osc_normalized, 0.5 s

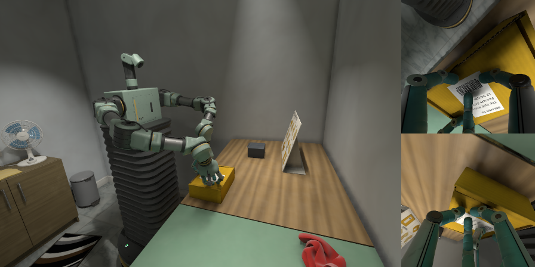R 595 -93 90, 1 47 -88, -100 2 -1, 12, tips 0 -15 146, 11 6 146, -13 8 147. L 503 -25 74, -1 -7 -100, 10 99 -7, 40, tips 0 29 133, 23 -14 133, -24 -13 133. Base. Camera 965 -792 561, -50 82 -28, 86 50 -7

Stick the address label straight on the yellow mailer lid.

[-0.087, 0.135, 0.092, -0.282, -0.030, 0.048, 0.21, 0.000, -0.066, 0.000, 0.089, 0.058, -0.025, -0.063, 0.032, -0.003, -0.072, 0.582, 0.262, 0.000, 0.000, 0.000, -0.12, 0.000, 0.093, 0.076, 0.092, -0.053, 0.077, -0.091, -0.053, 0.077, 0.000, 0.001, 0.002]
